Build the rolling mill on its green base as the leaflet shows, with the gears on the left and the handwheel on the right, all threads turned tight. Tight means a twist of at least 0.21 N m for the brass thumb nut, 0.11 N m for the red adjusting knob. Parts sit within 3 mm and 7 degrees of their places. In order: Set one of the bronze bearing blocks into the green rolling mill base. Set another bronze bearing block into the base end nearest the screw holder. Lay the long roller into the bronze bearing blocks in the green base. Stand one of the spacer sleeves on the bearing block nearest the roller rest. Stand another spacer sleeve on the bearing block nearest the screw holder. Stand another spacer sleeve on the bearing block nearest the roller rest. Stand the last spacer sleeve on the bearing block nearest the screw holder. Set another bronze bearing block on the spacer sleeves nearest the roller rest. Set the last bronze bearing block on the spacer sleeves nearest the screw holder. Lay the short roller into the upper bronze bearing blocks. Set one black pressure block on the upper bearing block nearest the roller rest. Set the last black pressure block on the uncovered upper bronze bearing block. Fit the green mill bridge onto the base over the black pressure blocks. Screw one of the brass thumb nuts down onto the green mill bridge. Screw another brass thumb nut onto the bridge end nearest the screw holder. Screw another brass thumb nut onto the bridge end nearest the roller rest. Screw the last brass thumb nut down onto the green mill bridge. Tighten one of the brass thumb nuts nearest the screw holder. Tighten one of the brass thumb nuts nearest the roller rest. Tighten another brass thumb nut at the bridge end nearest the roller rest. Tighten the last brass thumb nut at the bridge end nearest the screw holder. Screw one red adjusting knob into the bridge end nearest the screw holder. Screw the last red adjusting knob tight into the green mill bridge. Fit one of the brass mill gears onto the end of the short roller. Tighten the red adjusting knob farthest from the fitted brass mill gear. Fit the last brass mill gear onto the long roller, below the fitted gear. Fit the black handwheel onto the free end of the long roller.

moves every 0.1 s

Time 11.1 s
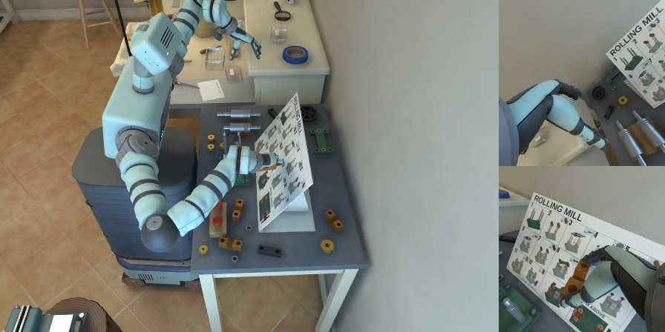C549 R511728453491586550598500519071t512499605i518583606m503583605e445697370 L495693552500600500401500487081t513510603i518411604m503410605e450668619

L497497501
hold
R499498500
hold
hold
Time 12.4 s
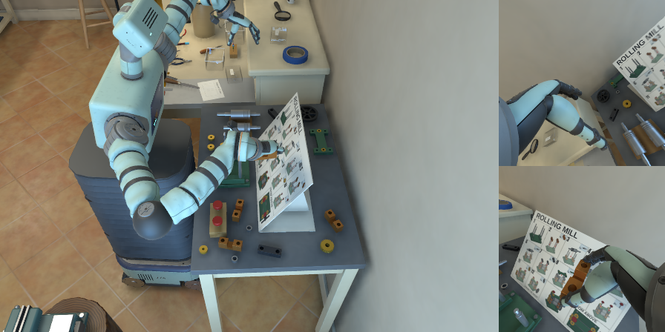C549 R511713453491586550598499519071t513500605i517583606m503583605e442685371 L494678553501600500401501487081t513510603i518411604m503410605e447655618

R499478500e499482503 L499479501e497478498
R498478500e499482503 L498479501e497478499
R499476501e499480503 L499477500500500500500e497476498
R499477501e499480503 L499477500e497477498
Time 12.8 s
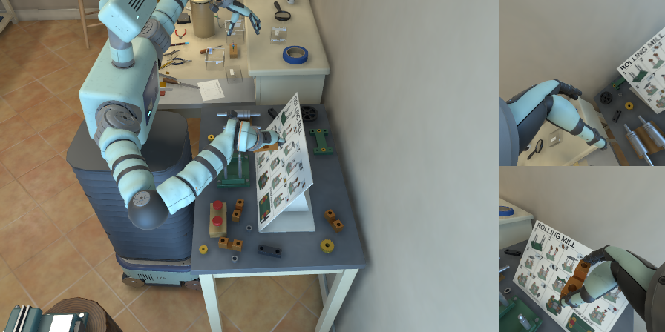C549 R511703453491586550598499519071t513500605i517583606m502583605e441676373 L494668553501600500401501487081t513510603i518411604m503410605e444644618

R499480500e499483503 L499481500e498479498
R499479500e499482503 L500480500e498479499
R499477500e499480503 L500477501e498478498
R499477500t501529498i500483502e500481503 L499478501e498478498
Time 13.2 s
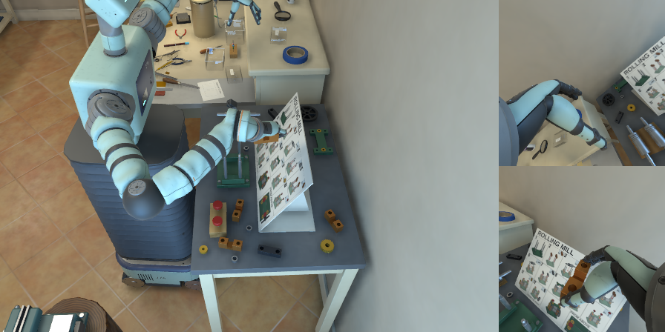C549 R511695453491586550598499519071t513500605i517583606m502583605e440668374 L495659553501600500401501487081t513510603i518411604m503410605e443634617

R499479500e500481503 L498480500500500500500e498478498
R499479500e500481503 L499480500e499479498
R500479500e500482503 L500480501e499480499
R500482500e500483503 L500483500500500500500e499480499
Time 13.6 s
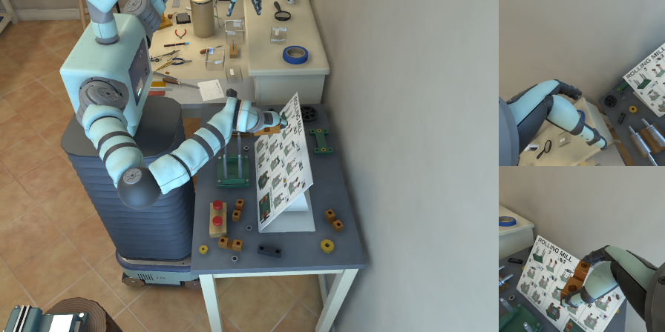C549 R511686453491586550598499519071t513500605i517583606m503583606e440659375 L495651553500600500401500487081t513510603i518411604m503410605e442625617

R499487500e500486502 L499488500e499483499
Le500492500
L499498500
hold
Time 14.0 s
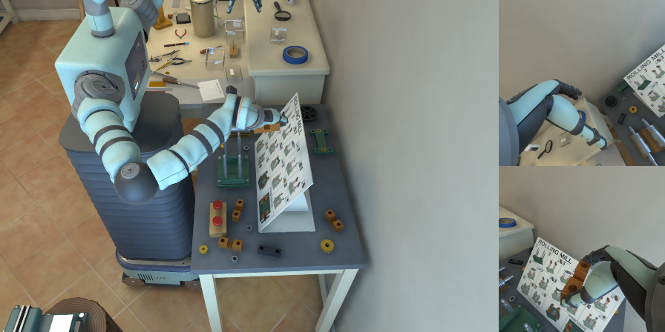C549 R511685453491586550598499519071t513500605i517583606m503583606e439655375 L495649553500600500401500487081t513510603i518411604m503410605e441620617

R499497500500500501500t500528499m502488500
R499496500 L498498501500500500500
L498498501
R494501506499500499500
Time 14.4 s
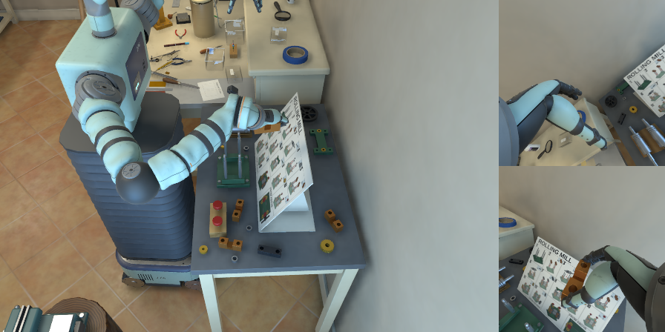C549 R511685453490586549598500519071t511499605i517583606m504583606e440655375 L495649553500600500401500487081t513510603i518411604m503410605e441620617

R489508514499501499500
R484516523499502500500t503529499i500484502m500488500
R479523530499502500500
R476529534499502500500
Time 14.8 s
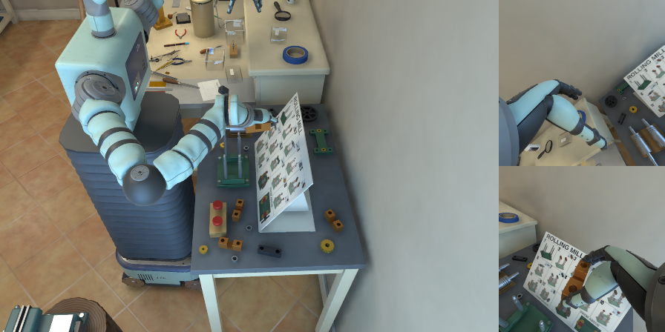C549 R504695464492587548599500516071t511500605i518583606m503583606e442659377 L495649553500600500401500487081t513510603i518411604m503410605e442620617

R475532537499503500500
R475533537500503500500
R475534537501503500500
R475532537501504500500t504529499i499484502
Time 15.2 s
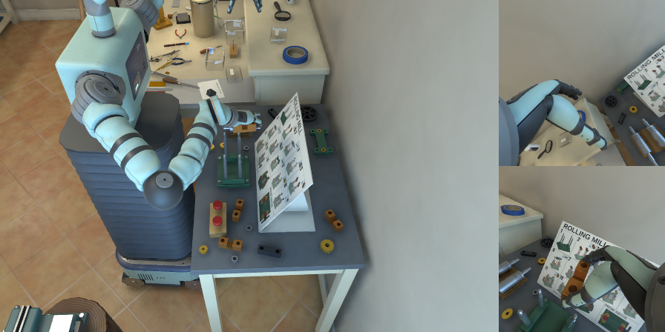C549 R493711481494587549599500511071t511500605i518583606m503583606e449674384 L495649553500600500401500487081t513510603i518411604m503410605e442620617

R476530536501504500500
R479527532501504500500
R482523528501503500500
R485518522500502500500
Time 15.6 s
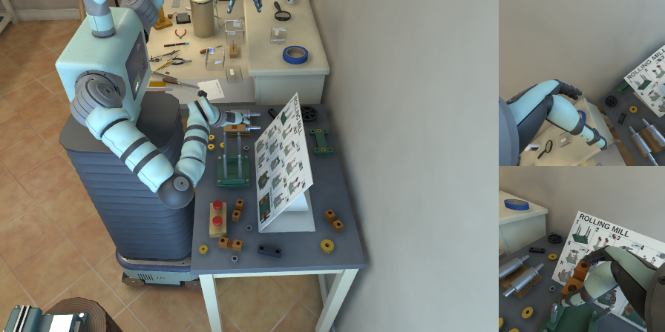C549 R486722494497587550600500506071t513500605i517583606m503583606e452691397 L495649553500600500401500487081t513510603i518411604m503410605e442620617

R489515515500502500500
R493511508
R496506504
R498502501
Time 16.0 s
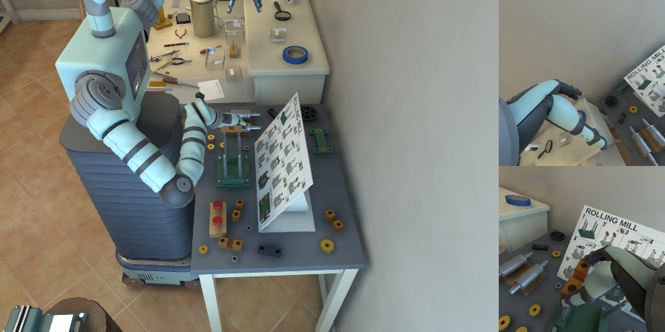C549 R483728499498587550600500504071t513500605i517583606m503583606e451698402 L495649553500600500401500487081t513510603i518411604m503410605e442620617

R499500499
hold
R499498499
hold
Rt501529499
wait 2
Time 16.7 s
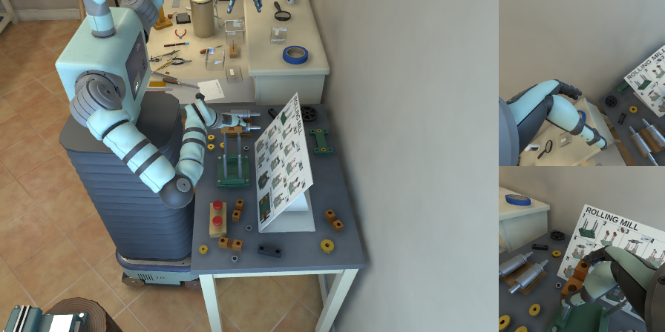C549 R483729499498587550600500504071t513499605i517583606m503583606e451698402 L495649553500600500401500487081t513510603i518411604m503410605e442620617

hold
hold
R499498499501500499500
R499499498503500499500
R498503498502500499500
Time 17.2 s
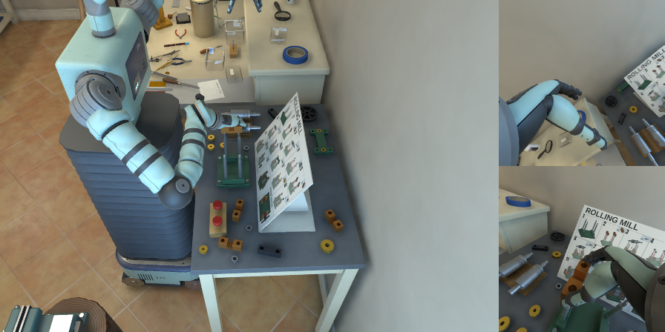C549 R483729499498586551600499504071t513499605i517583606m503583606e449698401 L495649553500600500401500487081t513510603i518411604m503410605e442620617

R498507499 L498498499
R499509500
R499511500
R499510499
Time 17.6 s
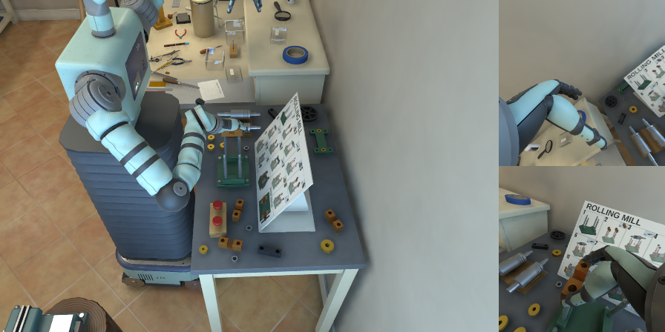C549 R483734498499585552600499504071t513500605i517583606m503583606e447701401 L495649553500600500401500487081t513510603i518411604m503410605e442620617

R499508499
R499506499
R498504499
R499502499
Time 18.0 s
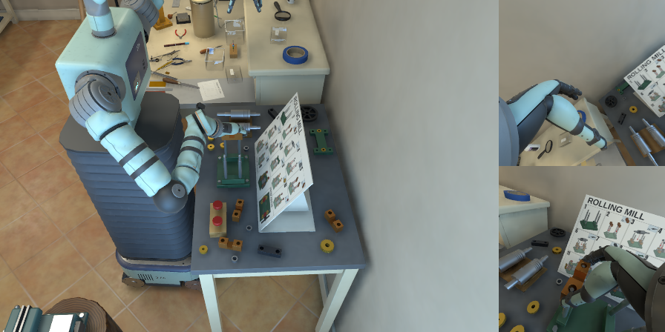C549 R483738498499585552600499504071t513499605i517583606m503583606e446703401 L495649553500600500401500487081t513510603i518411604m503410605e442620617

R499501500
hold
R499498499
hold
hold
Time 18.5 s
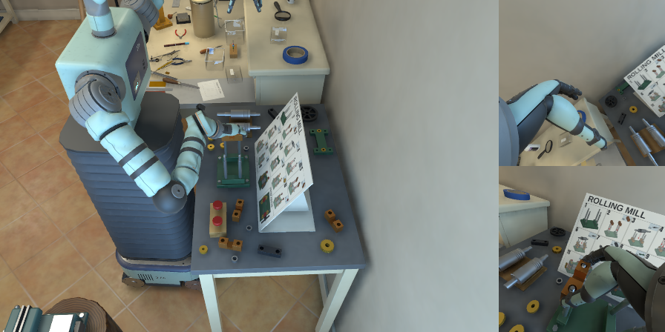C549 R483739498499585552600499504071t513499605i517583606m503583606e445703401 L495649553500600500401500487081t513510603i518411604m503410605e442620617

R499510499
R499523499e494508502
R499531499e493510503
R499535499e491512505
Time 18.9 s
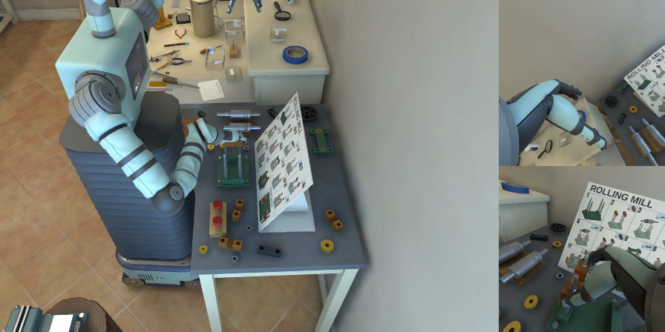C549 R483746498499585552600499504071t513499605i517583606m503583606e443706402 L495649553500600500401500487081t513510603i518411604m503410605e442621617

R499530500e491511505
R499522500e493508504
R498513499e496504502
R499506499
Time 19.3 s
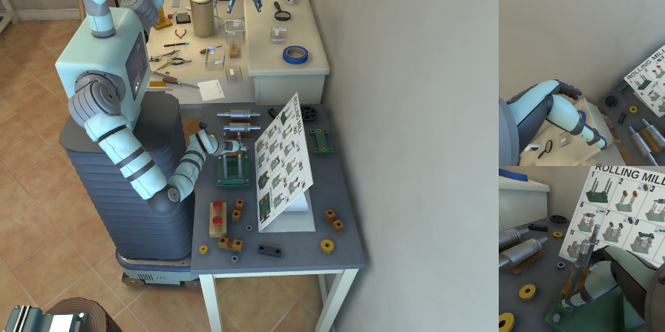C549 R483760498499585552600499504071t513499605i517583606m503583606e440710404 L495649553500600500401500487081t513510603i518411604m503410605e442620617

R499501499
R499499499
R499499500
R499500500
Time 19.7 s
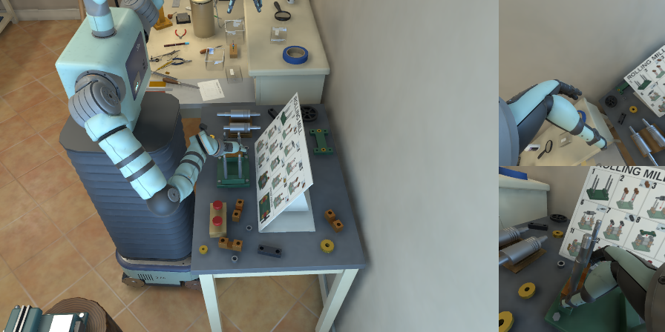C549 R483761498499585552600499504071t513499605i517583606m503583606e439711404 L495649553500600500401500487081t513510603i518411604m503410605e442620617

R499500499
R499500499
hold
hold
Rt500515500i500493501m501494500
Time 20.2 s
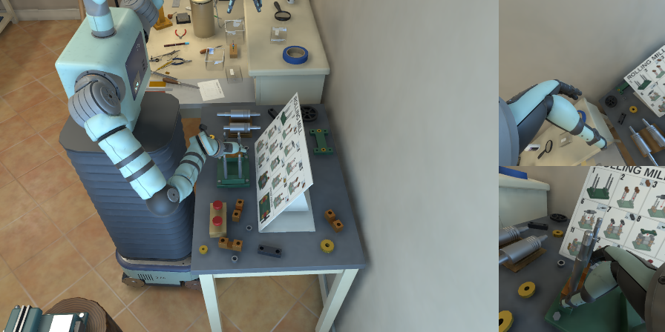C549 R483762498499585552600499504072t512499605i518583606m503583606e439711404 L495649553500600500401500487081t513510603i518411604m503410605e442620617

Rt500499500i500499500m500499500
Ri500501500m500501500
Rt500499500i500501500m500502500
Rt500499501i500502500m500502500
Rt500498500i500502499m500503500
Rt500494499i500503499m500504500
Ri500502499
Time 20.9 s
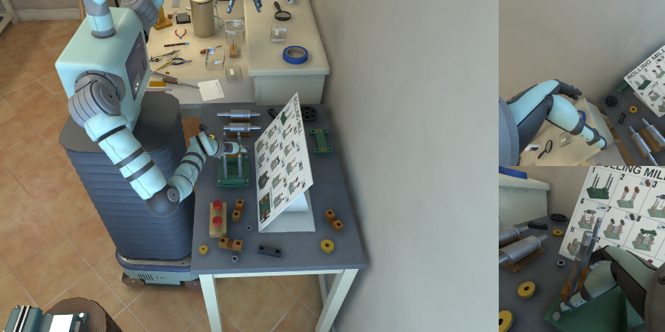C549 R483762498499585552600499504081t512494604i518587605m503587606e439711404 L495649553500600500401500487081t513510603i518411604m503410605e442620617

R499499500i500503499m500502500
R499496500
R499481500t500499500i500504499
R499462500i500501500e511487493
